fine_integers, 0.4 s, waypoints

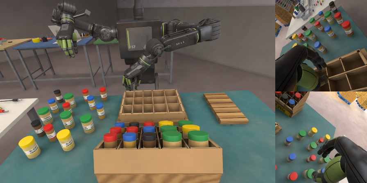R 371 -325 1109, 0 0 -100, 100 0 0, 44, tips 15 17 124, 23 76 126, 6 77 125, -10 40 66, -22 39 60. L 456 -33 944, 0 -4 -100, -19 98 -4, 17, tips 15 -30 124, 23 -62 126, 7 -61 124, -10 -42 59, -22 -39 53. Base. Camera 1116 47 1317, -85 -7 -51, -4 100 -7
37088,-32487,110925,-22197,-22197,-6,4442,1472,1708,12424,2338,7637,12552,599,7663,12500,-1005,3988,6600,-2168,3908,5982,45644,-3303,94369,3072,-31257,632,1653,1489,-3002,12402,2333,-6195,12619,735,-6115,12448,-1033,-4156,5896,-2162,-3939,5298,0,0,0

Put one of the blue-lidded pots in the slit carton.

37103,-32410,110943,-22203,-22205,-12,4436,1451,1754,12450,2335,7573,12571,596,7671,12498,-1012,3998,6537,-2144,3909,5987,46012,5568,100644,6861,-30610,487,1478,1497,-3177,12438,2394,-6232,12568,734,-6205,12442,-1028,-4053,6503,-2139,-3910,5733,5,-9,-3
